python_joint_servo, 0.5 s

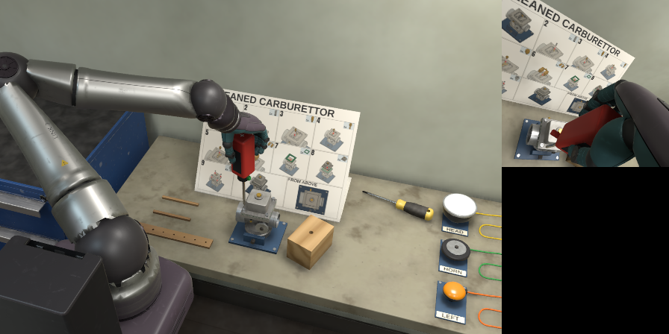R joints -57 60 -95 124 -87 -53 122, 483 -78 298, 0 0 -100, 94 -35 0, 36, tips 16 20 124, 20 71 125, 4 71 125, -13 71 122, -28 68 109. Torso joints 809. Base. Camera -445 -399 1097, 72 23 -65, 30 -95 0
arm.servo_j([-1.003, 1.043, -1.660, 2.160, -1.513, -0.931, 2.136])
arm.gripper.move(0.036)
arm.move_thumb(0.016, 0.020, 0.124)
arm.move_index(0.020, 0.071, 0.125)
arm.move_middle(0.004, 0.071, 0.125)
arm.move_ring(-0.013, 0.071, 0.122)
arm.move_little(-0.028, 0.068, 0.109)
torso.move(0.809)
base.move(0.000, 0.000, 0.000)

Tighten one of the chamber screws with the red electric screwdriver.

arm.servo_j([-1.012, 1.061, -1.637, 2.155, -1.492, -0.920, 2.151])
arm.gripper.move(0.021)
arm.move_thumb(0.016, 0.053, 0.113)
arm.move_index(0.020, 0.051, 0.120)
arm.move_middle(0.004, 0.063, 0.122)
arm.move_ring(-0.012, 0.065, 0.120)
arm.move_little(-0.028, 0.069, 0.109)
base.move(0.000, 0.000, -0.001)
